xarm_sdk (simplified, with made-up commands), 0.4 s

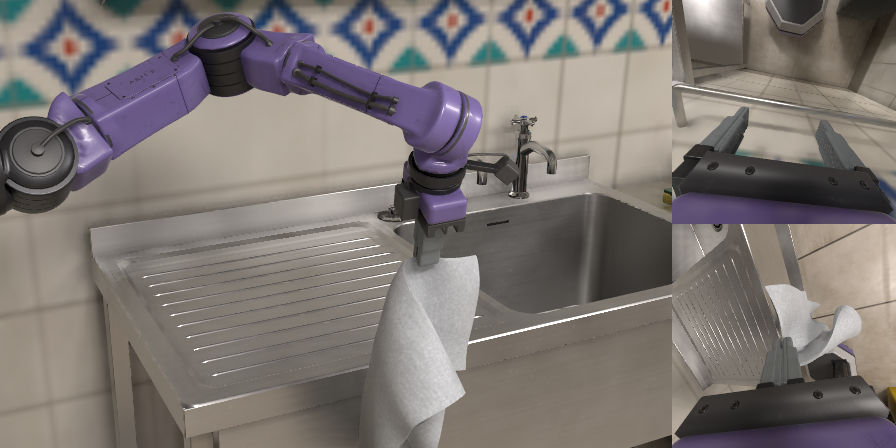R -104 -698 232, 34 -14 -93, -92 12 -36, 2. L 552 -5 351, 0 0 -100, 0 100 0, 94. Camera -1068 -110 683, 85 -40 -34, -43 -90 0
right.set_servo_cartesian([-103.6, -698.4, 231.8, -158.7, -5.2, -99.2])
right.set_gripper_position(21)
left.set_servo_cartesian([552.2, -5.4, 350.8, -180.0, 0.0, 180.0])
left.set_gripper_position(850)

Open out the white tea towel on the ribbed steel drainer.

right.set_servo_cartesian([-76.6, -701.2, 146.9, -151.1, -2.3, -100.8])
right.set_gripper_position(49)
left.set_servo_cartesian([552.3, -5.6, 350.5, -180.0, 0.0, 180.0])
